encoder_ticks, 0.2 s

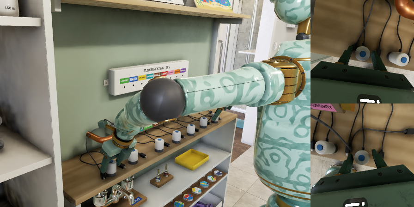R joints 93 67 -113 106 -126 46 -163, 512 -332 35, 39 17 -90, 38 -92 -1, 56. L joints 96 72 -116 104 -134 50 -144, 509 410 35, 42 0 -91, 1 -100 0, 56. Torso joints 288. Base. Camera -116 923 515, 62 -73 -30, -75 -66 5
3108,2808,758,3256,609,2573,191,56,3137,2866,724,3237,526,2615,408,56,288,0,0,2048

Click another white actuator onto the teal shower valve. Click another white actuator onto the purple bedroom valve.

3103,2803,759,3252,606,2569,195,56,3132,2862,725,3231,525,2610,412,56,288,0,0,2048
